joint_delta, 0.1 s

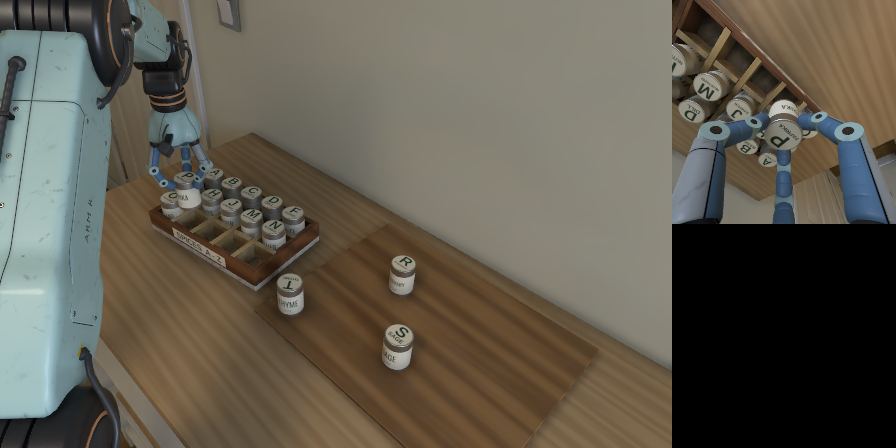R joints -42 41 73 -3 62 -60, 452 409 149, 1 0 -100, -24 97 0, 37, tips 0 -26 146, 22 13 146, -24 14 146. Torso joints 317. Base. Camera -14 -304 678, 63 47 -62, 61 -79 1

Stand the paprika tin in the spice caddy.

R497505495499500492485t500516493i480489490m521488490 B500500500
